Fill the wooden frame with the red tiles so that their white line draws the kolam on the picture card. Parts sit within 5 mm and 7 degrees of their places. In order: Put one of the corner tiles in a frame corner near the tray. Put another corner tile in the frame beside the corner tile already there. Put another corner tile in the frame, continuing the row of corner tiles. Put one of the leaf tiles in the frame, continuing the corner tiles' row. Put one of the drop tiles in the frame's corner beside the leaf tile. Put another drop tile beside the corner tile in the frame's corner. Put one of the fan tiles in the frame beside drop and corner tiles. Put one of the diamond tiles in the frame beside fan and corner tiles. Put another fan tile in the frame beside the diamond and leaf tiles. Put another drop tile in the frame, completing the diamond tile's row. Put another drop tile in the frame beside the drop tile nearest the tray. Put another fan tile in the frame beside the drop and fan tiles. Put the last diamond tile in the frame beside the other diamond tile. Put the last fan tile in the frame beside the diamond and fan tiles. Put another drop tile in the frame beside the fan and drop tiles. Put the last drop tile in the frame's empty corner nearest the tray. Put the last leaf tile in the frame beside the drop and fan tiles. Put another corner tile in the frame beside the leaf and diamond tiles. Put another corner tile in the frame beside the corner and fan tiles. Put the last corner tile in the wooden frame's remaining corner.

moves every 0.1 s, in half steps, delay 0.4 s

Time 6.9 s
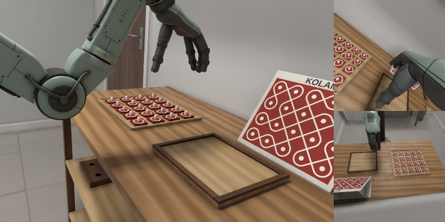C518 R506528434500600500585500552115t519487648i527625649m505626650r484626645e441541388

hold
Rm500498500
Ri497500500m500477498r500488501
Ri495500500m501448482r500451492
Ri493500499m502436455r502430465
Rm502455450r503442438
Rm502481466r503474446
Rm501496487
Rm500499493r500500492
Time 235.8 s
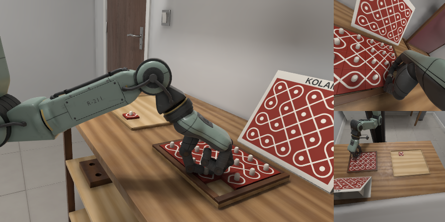C518 R526582380504600498600496492001t523542628i525569630m508554576r487551568e412554375

Rt500499500i500501500
Ri500502500
Rt501497500i500503500
Rt501496500i500503500
Ri499503500
hold
R500496500
R500488500t499499500
R500478503m499498514r500497512
R497466508501500501500t499503499i500498499m500498512r500497511
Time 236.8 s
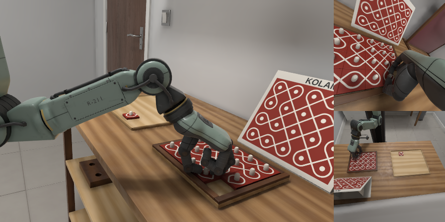C518 R526582380504600498600496492007t523538628i525573630m508554576r487551568e412554375

R486462523t499501501i500500501m500499510r500498509
R472468547500498503500t500501500i500499500
R462476568500498503500t500502499i500497499m500500499r500500499
R454482583501498501500t500500501i500501500m500501501r500500501
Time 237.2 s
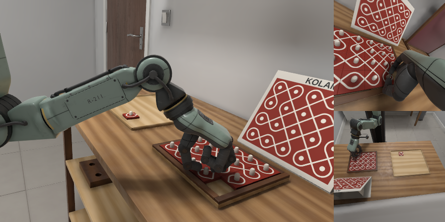C518 R526580381504600498600496492008t523537628i524574630m508553579r487550571e413554375

R448488591503498503500t500500501i500501501r500500501
R446494592
R448498591503498503500
R448500591503498503500
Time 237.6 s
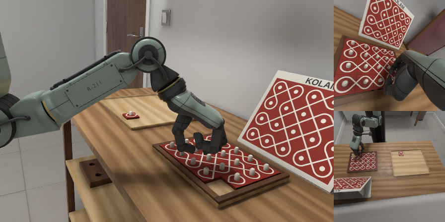C518 R520573390502600498600497493005t522539628i524573630m508552589r487548579e412554376

R446502592
R446502592
R448500594
R448500594
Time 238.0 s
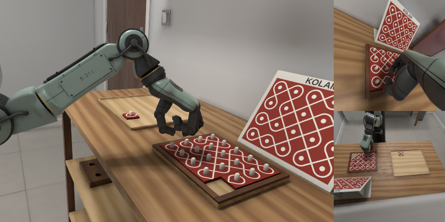C518 R509571410502600499600498494006t522539629i524574631m508553590r487548580e408554376

R449500593
R449500593500498503500
R448500594
R448502594503498503500
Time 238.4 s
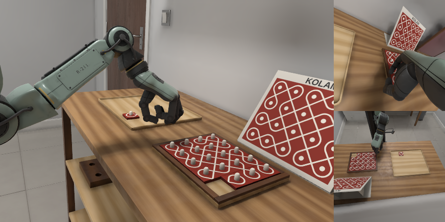C518 R497571430501600499600499494006t522539629i524574631m508553590r487548580e408554378

R448506594
R449510593501498501500
R455514584
R463520569501498501500
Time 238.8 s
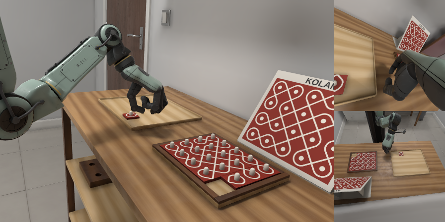C518 R485571451501600499600499494006t522539629i524574631m508553590r487548580e411553385

R474524548
R485522528501498501500
R492516512
R498510504
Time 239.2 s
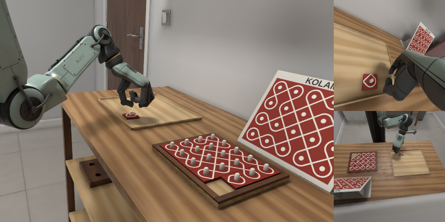C518 R474573471501600499600499495006t522539629i524574631m508553590r487548580e413551396

hold
hold
hold
hold
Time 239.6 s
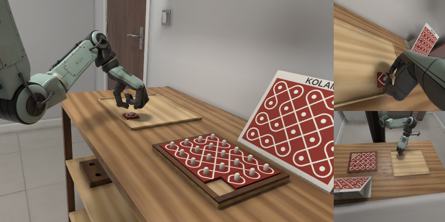C518 R470578478500600499600500496006t522539629i524574631m508553590r487548580e413551399

R500502500
hold
hold
hold
R500508500
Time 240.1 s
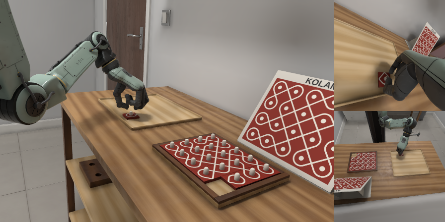C518 R470578478500600500600500496006t522539629i524574631m508553590r487548580e413551399

R499516501
R499520501
R500520500
R500516500
R500510500
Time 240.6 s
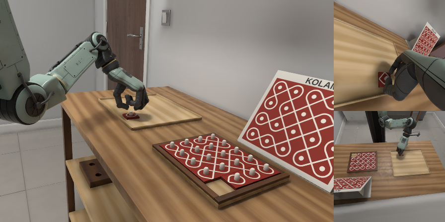C518 R470579478500600500600500496006t522539629i524574631m508553590r487548580e412551399

hold
hold
Rt500502500i500498500
Rt500505500i501495500
